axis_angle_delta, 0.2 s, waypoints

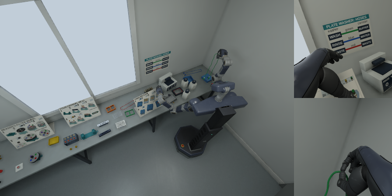R 531 -190 713, 76 -3 -64, 57 -42 70, 0, tips 18 37 107, 20 51 109, 7 44 68, -10 42 60, -22 40 55. L 440 471 322, 60 -34 -72, -80 -20 -57, 96, tips 15 12 123, 21 -106 124, 4 -106 125, -13 -107 122, -28 -104 102. Base. Camera -578 846 1580, 59 -11 -80, -19 -98 -1

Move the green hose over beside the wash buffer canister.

right position: -0.1 0.1 0.0; thumb: 0.0 0.3 -0.1; index: 0.0 -0.3 -0.2; middle: 0.0 0.0 0.0; ring: 0.0 0.0 -0.1; little: 0.1 0.0 -0.1
left position: -0.1 0.1 0.0; rotation: 0.57 -0.09 0.81 0.1
base: 1.5 -5.2 -0.1
